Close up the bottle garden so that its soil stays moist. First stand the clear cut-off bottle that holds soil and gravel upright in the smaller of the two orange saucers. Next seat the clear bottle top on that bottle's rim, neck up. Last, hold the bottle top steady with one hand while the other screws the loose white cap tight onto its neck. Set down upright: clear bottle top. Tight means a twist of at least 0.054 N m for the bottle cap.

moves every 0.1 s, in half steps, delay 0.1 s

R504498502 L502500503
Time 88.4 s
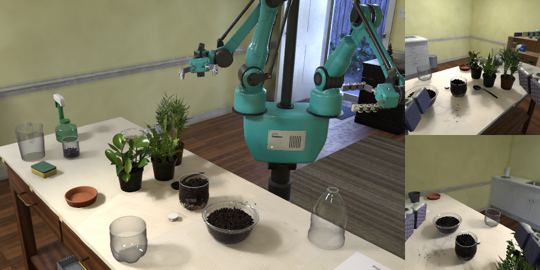C522 R499602664496507400401514505116e579533738 L628604601400507502500474596116e666546685

R507500493509492513500
R514508474524480537500
R521516455538464561500 L504498502
R528522441544450579500
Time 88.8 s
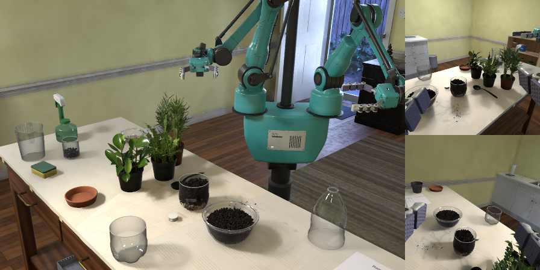C522 R500603661501515401400501499116e581533739 L628604601400507502500474596116e666546685

R529524435544438589500
R531524434541428592500
R529524435536422591500
R529524438532416589500
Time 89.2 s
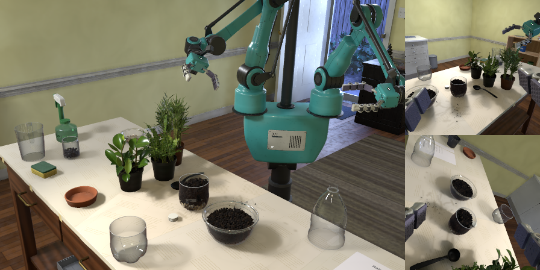C522 R504608650521545413420457459116e580534744 L628604601400507502500474596116e666546685

R527524439528412587500
R527524439524410585500
R525524440521406580500
R524524441519404576500
